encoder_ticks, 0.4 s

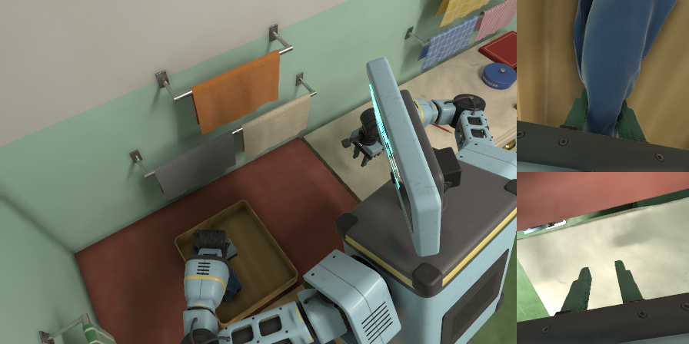R joints 88 58 -76 123 76 -91 -21, 402 -253 95, 0 1 -100, 100 -10 0, 35. L joints 76 72 -72 113 -106 80 36, 406 381 40, -1 0 -100, -9 -100 0, 35. Torso joints 445. Base. Camera -16 511 1220, 45 -32 -83, -61 -79 -3
3046,2703,1184,3447,2910,1015,1812,35,2913,2864,1234,3339,840,2958,2459,35,445,0,0,2048

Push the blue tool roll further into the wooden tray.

3046,2703,1184,3447,2910,1015,1812,35,2891,2887,1232,3306,837,2921,2426,30,445,0,0,2048
